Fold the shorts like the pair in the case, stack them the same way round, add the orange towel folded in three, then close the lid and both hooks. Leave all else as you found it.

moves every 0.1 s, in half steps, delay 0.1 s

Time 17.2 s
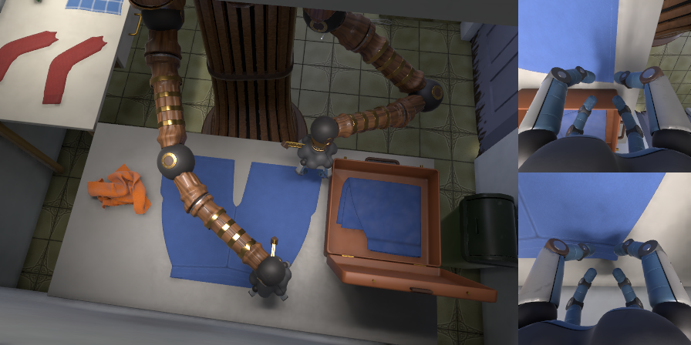C571 R502852279500600500561500421055t500462679i537500679m500537679r463500679e434771358 L543838379499600500439500579055t500537679i537500679m500463679r463500679e634793424

R499498502 L497498501500500500500
hold
hold
R498500504 L499504502e504490500
R498504504 L502512501e507482499
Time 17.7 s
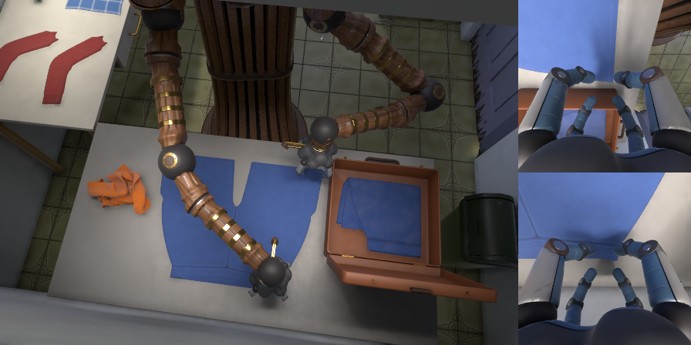C571 R503852279499600500560501420055t500462679i537500679m500537679r463500679e435771358 L543839379500600500439500579055t500537679i537500679m500463679r463500679e634792423

R498508504 L503518499e512478498
R498510504 L503522499e512478498
R497512503 L503526499e512470497
R496514505 L504532500500502500500e513464495
R498514506499500497500 L502534501e507482499
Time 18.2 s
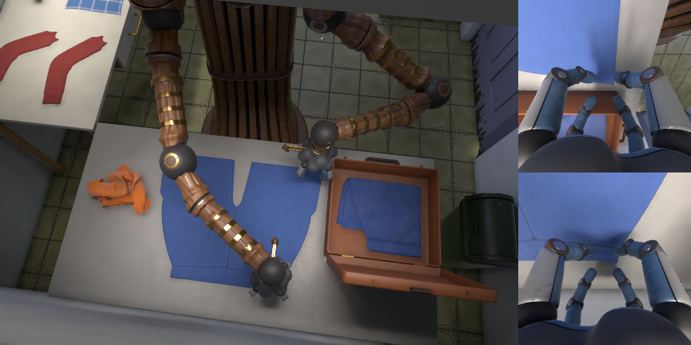C571 R503855279499600500560501420055t500462679i537500679m500537679r463500679e436772359 L544844378500600500439500579055t500537679i537500679m500463679r463500679e637787423

R498514504 L501536503500500500500e500504504
R498516504 L499536502
R500516504 L499536502
R498514504 L499536502
R498512504 L499534502
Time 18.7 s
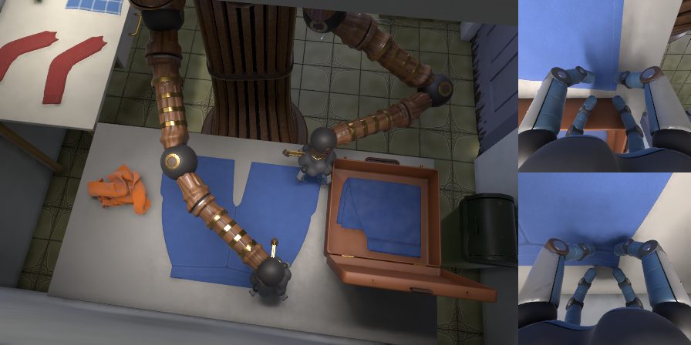C571 R503860280500600500560500420055t500462679i537500679m500537679r463500679e436775360 L545856378500600500440500580055t500537679i537500679m500463679r463500679e638787425

R498512504 L498530504
R498510504 L498526504
R498508504 L499520502
R498506504 L499514502
L497508501
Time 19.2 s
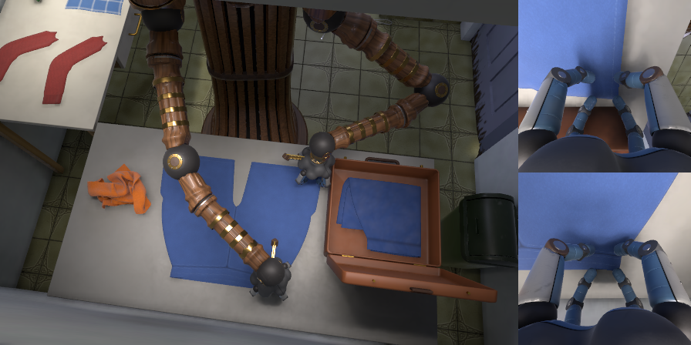C571 R503864280500600500560500420055t500462679i537500679m500537679r463500679e437776360 L545863378500600500440500580055t500537679i537500679m500463679r463500679e637790427

hold
hold
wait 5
R498498504
R498500504 L499502502
R498504504 L499504502
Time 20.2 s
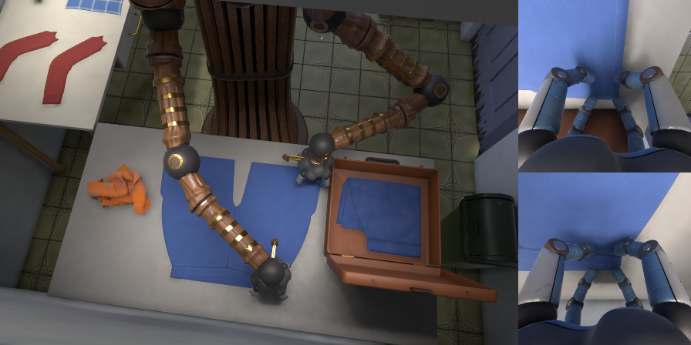C571 R503864280500600500560500420055t500462679i537500679m500537679r463500679e437776360 L545865378500600500440500580055t500537679i537500679m500463679r463500679e637791427

R498506504 L498504504
R498504504 L498502504
R497504503 L497502501
R497506503 L497504501
Lt500501500r499500500
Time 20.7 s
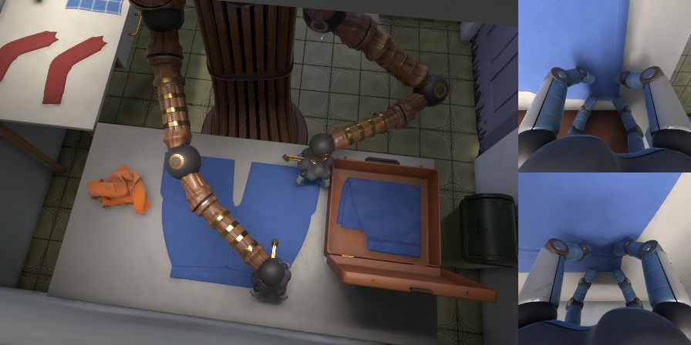C571 R503866280500600500560500420055t500462679i537500679m500537679r463500679e438777360 L545865378500600500440500580054t500537679i537500679m500463679r463500679e637791427

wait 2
Lr499500501
Lt500501501
L499504502
Lm500499501
R498502506t500501500i498500500m500499500r501500500 L497504501t500498499i498500499m500503499r502500499
R495504507t500506498i490500497m500491497r509500497 Lt500493497i490500496m500510496r510500496
R495504507t500513495i480500492m500480492r520500492 L496502500t500486494i480500491m500520491r520500491
R495502507t500520490i471500484m500471485r529500485 L494502499t500480491i472500486m500528486r528500486
R495500507t500520490i473500484m500473485r527500485 Lt500483492i476500487m500524487r524500487
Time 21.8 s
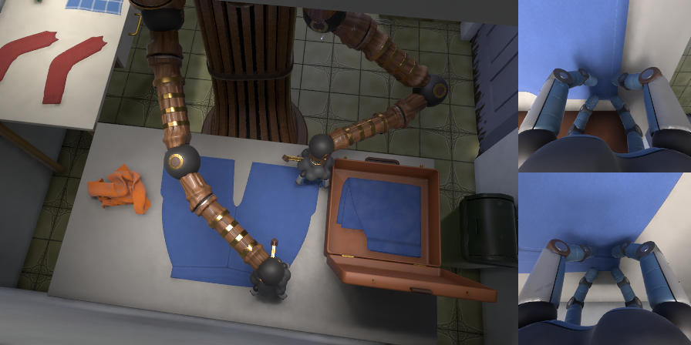C571 R503866280500600500560500420040t500468677i528500676m500528676r472500676e437778361 L545866378500600500440500580037t500529676i527500674m500473675r473500674e636792427

R495498507t500512494i484500491m500484491r516500491 L496500500t500489495i485500493m500515492r515500493
R495500507t500506498i492501497m500491496r508501497 L496500500t500499501i498499501m500503500r502499501
R495500507t500505499i492502497m500491496r508502497 L494500499t500513510i517499513m500483513r482499513
R493498506t500487509i516502512m500515511r484502512 Lt500511509i515499512m500486511r485499512
Rt500489509m500515511 L496498498t500509505i512500507m500488507r488499507
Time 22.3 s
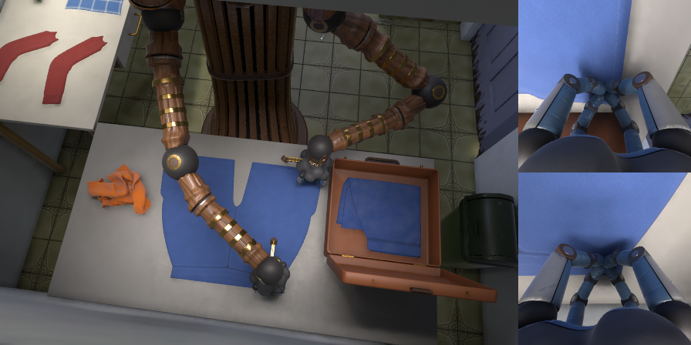C571 R502867281500600500560500420006t500485671i509498668m500511669r490498668e435778361 L544866377500600500440500580020t500521675i518500674m500481675r482500674e635792426

R496498505t500493507i511501509m500510509r489501509 L496500500t500496498i491500495m500509495r510500495
R495502507t500499503 L494504499t500484492i477500487m500523487r523500487
R495506507t500502501i498500501m500498501r501500502 L494504498t500480489i472500482m500528482r528500482
R495508507t500503499i495500498m500494497r504500498 L494502498i481500488m500519488r519500488
R494508508t500511494i482500490m500481490r516499491
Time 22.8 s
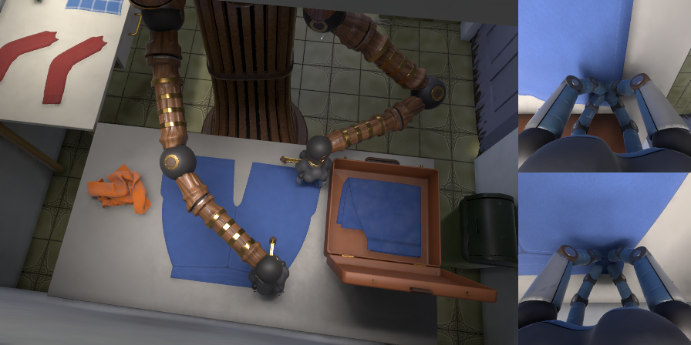C571 R502866282501600500560499420021t500479678i520500678m500520678r481501678e433779361 L543867377500600500440500580003t500513672i509501670m500490670r491501670e635793425

R497498503500500500500t500519489i472500482m500472482r527499483 Lt500510507i513499509m500488509r487499509
Rt500517490i475500483m500474482r525500483 L499498502t500507506i510499508m500491508r491499508
Rm499479485 Lt500505506i507499507m500494507
Rm499478485 Lt500502504m500497504
R499498502 Lt500498499i494499497m500505497r507499497
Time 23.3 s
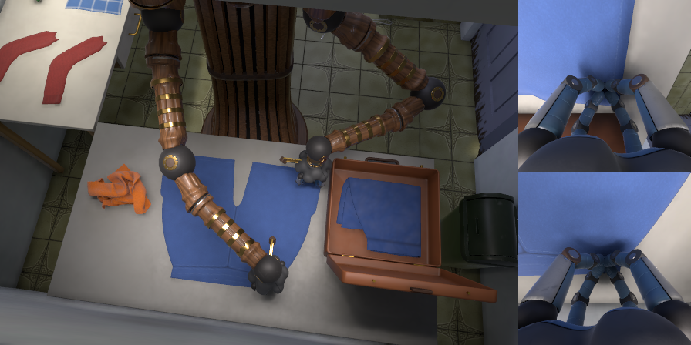C571 R501866282500600500560500420002t500488673i509499672m501510673r490499673e433779361 L543866377500600500440500580010t500516676i515501676m500486676r485501677e635793425

Ri481501487m500479485r520501486 Lt500488493i481499488m500519488r521499488
Rm500478484r521501485 Lt500482488i472500480m500528480r530500479
Rt500513492i480501486 Lt500484490
hold
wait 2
Lr525499482
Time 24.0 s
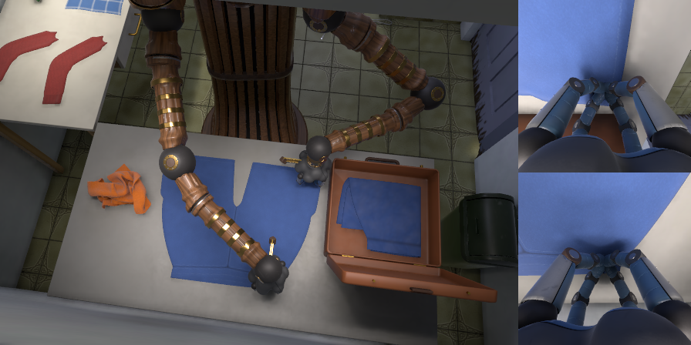C571 R501866282500600500560500420002t500488674i509499672m500510673r490498673e433779361 L543867377500600500440500580001t500511675i509501674m500491674r491501674e635793425

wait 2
R498496504 L497500501
R497492503 L497496503
R495488502 L495492502
R492486503 L492486503
R489484504 L492484503
R489480504 L492482503m500525482
